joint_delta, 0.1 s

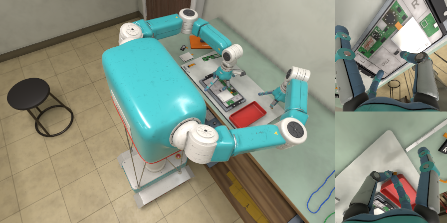R joints 77 38 -62 66 -101 93 30, 582 -212 67, 1 -1 -100, -98 -19 -1, 2, tips 0 -7 123, 75 0 122, 0 9 124, -84 0 118. L joints 84 26 -72 94 -95 91 -4, 421 25 65, -1 1 -100, 5 -100 -2, 55, tips 0 34 123, 96 0 109, 0 -34 123, -97 0 108. Torso joints 401. Base. Camera -171 -426 889, 27 44 -85, 88 -48 3

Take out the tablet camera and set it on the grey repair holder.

R491508493472497479399498t500516490i500500500m500475482r499500500 L523425497421498496500499t500500500i500500500m500500500r500500500 B500500500
